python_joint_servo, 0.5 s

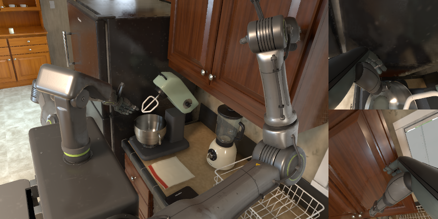R joints 94 14 100 30 -105 84, 655 35 1781, 36 82 -44, 93 -28 24, 114, tips 18 -13 147, 25 124 148, 5 125 149, -15 125 145, -33 123 122. L joints -18 84 99 36 -42 150, 542 781 1158, 80 -17 -57, 4 -94 33, 34, tips 18 -29 148, 25 -81 149, 5 -82 149, -15 -82 145, -33 -84 130. Torso joints 928. Camera -24 -520 1965, 45 74 -50, 87 -49 6
right.servo_j([1.648, 0.248, 1.741, 0.520, -1.834, 1.474])
right.gripper.move(0.114)
right.move_thumb(0.018, -0.013, 0.147)
right.move_index(0.025, 0.124, 0.148)
right.move_middle(0.005, 0.125, 0.149)
right.move_ring(-0.015, 0.125, 0.145)
right.move_little(-0.033, 0.123, 0.122)
left.servo_j([-0.313, 1.473, 1.732, 0.637, -0.726, 2.610])
left.gripper.move(0.034)
left.move_thumb(0.018, -0.029, 0.148)
left.move_index(0.025, -0.081, 0.149)
left.move_middle(0.005, -0.082, 0.149)
left.move_ring(-0.015, -0.082, 0.145)
left.move_little(-0.033, -0.084, 0.130)
torso.move(0.928)

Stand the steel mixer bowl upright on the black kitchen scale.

right.servo_j([1.648, 0.248, 1.743, 0.520, -1.835, 1.475])
left.servo_j([-0.254, 1.398, 1.706, 0.640, -0.760, 2.533])
